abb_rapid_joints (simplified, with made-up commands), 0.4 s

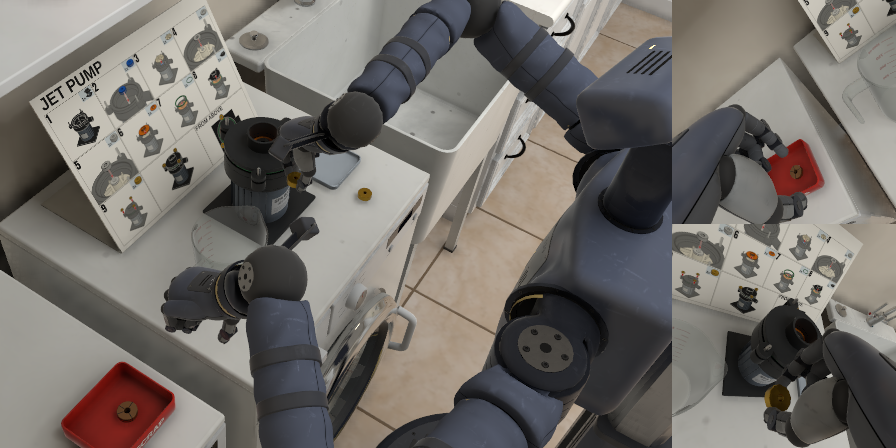R joints 111 8 -96 98 77 -100 115, 507 24 217, 0 0 -100, 88 -47 0, 11, tips 15 28 124, 16 63 125, 6 45 63, -10 42 56, -22 42 51. L joints 88 80 -69 127 74 -80 47, 461 322 217, 0 0 -100, -100 0 0, 25, tips 14 -19 125, 15 -74 125, 7 -43 74, -10 -40 66, -22 -39 60. Torso joints 672. Base. Camera 118 760 1059, 26 -61 -75, -87 -49 11
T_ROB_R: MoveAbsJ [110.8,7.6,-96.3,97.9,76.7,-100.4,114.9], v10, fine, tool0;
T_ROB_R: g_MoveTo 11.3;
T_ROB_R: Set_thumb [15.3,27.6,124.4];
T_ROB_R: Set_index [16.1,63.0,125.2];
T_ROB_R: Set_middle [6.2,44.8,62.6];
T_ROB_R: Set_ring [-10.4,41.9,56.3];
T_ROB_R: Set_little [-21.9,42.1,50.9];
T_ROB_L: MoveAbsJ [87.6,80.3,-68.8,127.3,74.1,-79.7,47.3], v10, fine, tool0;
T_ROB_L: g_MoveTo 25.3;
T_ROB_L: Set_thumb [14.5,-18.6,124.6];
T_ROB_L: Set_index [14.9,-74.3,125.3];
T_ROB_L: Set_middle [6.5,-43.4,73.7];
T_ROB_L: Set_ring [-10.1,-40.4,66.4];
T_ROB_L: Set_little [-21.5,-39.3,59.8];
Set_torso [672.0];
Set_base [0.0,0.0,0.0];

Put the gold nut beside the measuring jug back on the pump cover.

T_ROB_R: MoveAbsJ [108.8,8.0,-100.0,79.5,74.1,-97.5,105.9], v300, fine, tool0;
T_ROB_R: g_MoveTo 0.0;
T_ROB_R: Set_thumb [17.1,45.0,119.1];
T_ROB_R: Set_index [18.3,46.8,119.8];
T_ROB_R: Set_middle [6.2,44.8,62.9];
T_ROB_R: Set_ring [-10.6,42.1,56.2];
T_ROB_R: Set_little [-21.5,41.7,51.3];
T_ROB_L: MoveAbsJ [87.6,80.4,-68.8,127.3,74.2,-79.6,47.3], v10, fine, tool0;
T_ROB_L: g_MoveTo 25.8;
T_ROB_L: Set_thumb [14.6,-18.6,124.7];
T_ROB_L: Set_middle [6.5,-43.5,73.9];
T_ROB_L: Set_ring [-10.1,-40.6,66.4];
T_ROB_L: Set_little [-21.3,-39.3,59.8];
